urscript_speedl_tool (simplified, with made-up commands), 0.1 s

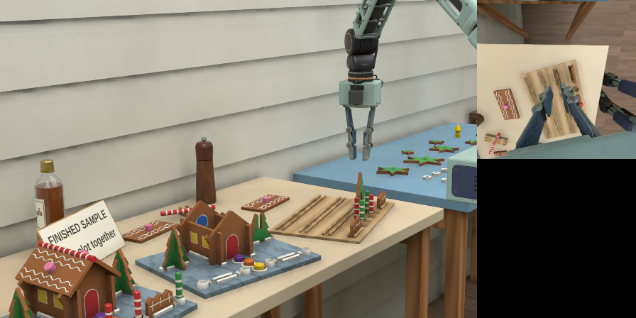R 300 402 1868, 0 100 0, 90 0 -43, 21. Base. Camera 549, -1 22 98, 100 3 0

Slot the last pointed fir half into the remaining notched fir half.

speedl(in_tool([-0.008, 0.007, 0.093, 0.00, 0.00, -0.09]), a=5)
rq_move(216)
set_base([0.000, 0.000, 0.00])
